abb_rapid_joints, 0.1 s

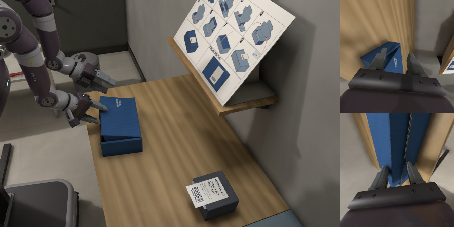R joints -32 25 52 100 15 -43 -91, 449 9 97, 68 22 -70, -66 -22 -72, 52. L joints -9 21 53 107 4 -54 -105, 492 131 135, 81 -7 -58, 54 -31 79, 58. Torso joints 752. Base. Camera 533 -781 846, 18 70 -69, 98 -20 5
T_ROB_R: MoveAbsJ [-32.1,24.6,52.3,99.9,14.6,-42.8,-91.3], vmax, fine, tool0;
T_ROB_R: g_MoveTo 52.2;
T_ROB_L: MoveAbsJ [-9.4,20.7,52.6,106.7,4.3,-54.5,-105.0], vmax, fine, tool0;
T_ROB_L: g_MoveTo 57.6;
Set_torso [751.8];
Set_base [0.0,0.0,0.0];

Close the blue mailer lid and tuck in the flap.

T_ROB_R: MoveAbsJ [-32.1,26.6,52.9,98.6,14.4,-43.7,-91.0], vmax, fine, tool0;
T_ROB_R: g_MoveTo 51.9;
T_ROB_L: MoveAbsJ [-6.7,17.8,52.6,109.5,1.6,-54.4,-105.1], vmax, fine, tool0;
Set_base [0.1,0.0,0.0];
